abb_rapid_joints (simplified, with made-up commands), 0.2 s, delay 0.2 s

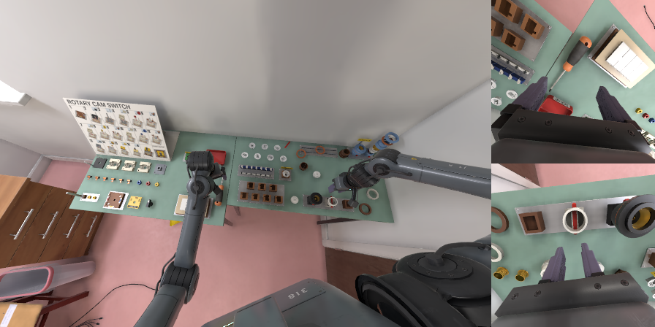R joints 14 91 -58 116 -49 -16 129, 249 -477 68, 0 0 -100, 35 94 0, 33. L joints 15 -4 -29 96 11 -111 19, 461 45 126, 0 0 -100, 0 100 0, 94. Torso joints 591. Base. Camera 214 -20 820, 37 -13 -92, -33 -94 0
T_ROB_R: MoveAbsJ [14.5,91.2,-58.1,115.5,-48.8,-16.4,128.9], v10, fine, tool0;
T_ROB_R: g_MoveTo 32.6;
T_ROB_L: MoveAbsJ [15.0,-3.9,-29.1,95.8,10.9,-111.1,18.9], v10, fine, tool0;
T_ROB_L: g_MoveTo 94.0;
Set_torso [591.3];
Set_base [0.0,0.0,0.0];

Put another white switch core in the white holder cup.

T_ROB_R: MoveAbsJ [26.4,79.1,-58.3,104.6,-61.3,-17.2,90.7], v300, fine, tool0;
T_ROB_R: g_MoveTo 48.9;
T_ROB_L: MoveAbsJ [14.9,-3.9,-29.1,95.7,10.9,-111.0,18.9], v10, fine, tool0;
Set_base [0.0,-0.1,0.0];
